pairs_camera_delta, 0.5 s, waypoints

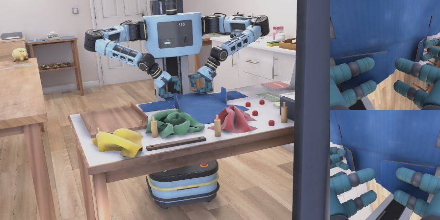R 54 -82 1934, 65 66 37, -71 71 -2, 26, tips 19 -20 109, 19 22 110, -19 20 109, -19 -20 109. L 153 -96 1958, -53 84 7, -80 -48 -37, 25, tips 19 20 109, 19 -21 110, -19 -20 109, -19 20 109. Base. Camera 491, -7 -96 -28

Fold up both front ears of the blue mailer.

R: position x=-45 y=-15 z=-17 rotation rx=-7.9 ry=-7.4 rz=+26.7 grip=-1 thumb thumb_x=+0 thumb_y=-2 thumb_z=+0 index index_x=+0 index_y=+0 index_z=-1 middle middle_x=+0 middle_y=-1 middle_z=+1 ring ring_x=+0 ring_y=+0 ring_z=+0 | L: position x=+40 y=-27 z=+4 rotation rx=+8.0 ry=+7.6 rz=-26.7 grip=+1 thumb thumb_x=+0 thumb_y=+0 thumb_z=+0 index index_x=+0 index_y=+0 index_z=-1 middle middle_x=+0 middle_y=+0 middle_z=+1 ring ring_x=+0 ring_y=+0 ring_z=+0 | base forward=+0 left=+0 turn_left=+0.0
